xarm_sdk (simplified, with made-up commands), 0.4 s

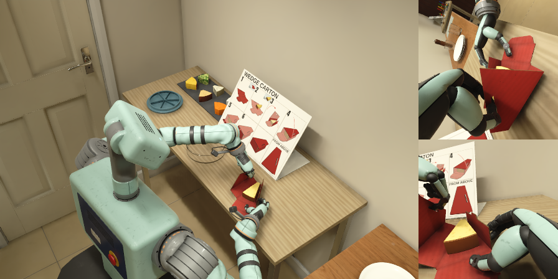R 504 -30 16, 42 75 -52, 91 -38 18, 40, tips 14 13 104, 18 65 106, 3 66 105. L 560 58 68, 32 5 -95, 10 99 9, 0, tips 15 -28 90, 17 -39 90, 6 -38 53. Base. Camera -286 -695 1249, 49 57 -66, 75 -66 -2
right.set_servo_cartesian([504.1, -30.0, 15.7, 161.0, -56.7, 83.3])
right.set_gripper_position(424)
right.move_thumb(13.8, 12.8, 104.0)
right.move_index(18.2, 65.4, 105.6)
right.move_middle(3.4, 65.8, 105.0)
left.set_servo_cartesian([560.1, 58.2, 68.2, 174.6, 18.3, 172.5])
left.set_gripper_position(0)
left.move_thumb(14.8, -27.8, 90.3)
left.move_index(16.7, -38.6, 90.4)
left.move_middle(5.6, -37.5, 52.8)
base.move(0.0, 0.0, 0.0)

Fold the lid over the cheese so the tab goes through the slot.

right.set_servo_cartesian([504.5, -29.8, 12.0, 160.7, -56.3, 83.4])
right.set_gripper_position(470)
right.move_thumb(4.5, 7.8, 104.1)
right.move_index(17.2, 64.2, 105.7)
right.move_middle(3.4, 65.5, 105.0)
left.set_servo_cartesian([561.1, 42.9, 78.9, 172.9, 18.4, 171.4])
left.set_gripper_position(4)
left.move_thumb(14.8, -31.1, 89.0)
left.move_index(17.9, -34.8, 87.7)
left.move_middle(5.6, -37.5, 54.8)
